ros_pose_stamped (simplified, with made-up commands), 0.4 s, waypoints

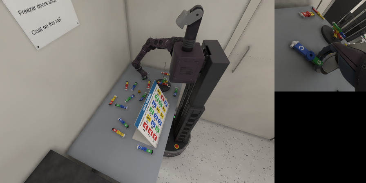R 332 -340 773, 0 0 -100, -94 34 0, 22, tips 13 22 104, 20 56 105, 5 56 105, -8 34 56, -18 33 50. Base. Camera 231 697 1752, 12 -64 -76, -99 -13 -5
pose: {position: {x: 0.3320, y: -0.3404, z: 0.7731}, orientation: {x: -0.573, y: 0.820, z: 0.001, w: 0.001}}
gripper: {position: 0.0221}
thumb: {thumb_x: 0.0127, thumb_y: 0.0215, thumb_z: 0.1042}
index: {index_x: 0.0199, index_y: 0.0563, index_z: 0.1052}
middle: {middle_x: 0.0055, middle_y: 0.0563, middle_z: 0.1052}
ring: {ring_x: -0.0081, ring_y: 0.0337, ring_z: 0.0557}
little: {little_x: -0.0175, little_y: 0.0331, little_z: 0.0502}
base: {forward: 0.0000, left: 0.0000, turn_left: 0.000}

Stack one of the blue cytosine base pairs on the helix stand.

gripper: {position: 0.0015}
thumb: {thumb_x: 0.0128, thumb_y: 0.0268, thumb_z: 0.1043}
index: {index_x: 0.0200, index_y: 0.0485, index_z: 0.1054}
middle: {middle_x: 0.0055, middle_y: 0.0485, middle_z: 0.1054}
ring: {ring_x: -0.0081, ring_y: 0.0343, ring_z: 0.0553}
little: {little_x: -0.0173, little_y: 0.0331, little_z: 0.0503}
